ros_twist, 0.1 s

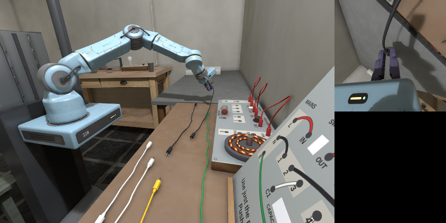R 621 447 82, 39 37 -84, -63 -56 -54, 11. Base. Camera 693 -494 304, -31 88 -35, 95 31 -7

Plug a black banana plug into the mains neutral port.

twist: {linear: {x: 0.045, y: 0.010, z: 0.022}, angular: {x: -0.25, y: -0.47, z: 0.47}}
gripper: {position: 0.000}
cmd_vel: {linear: {x: 0.000, y: 0.000}, angular: {z: 0.00}}
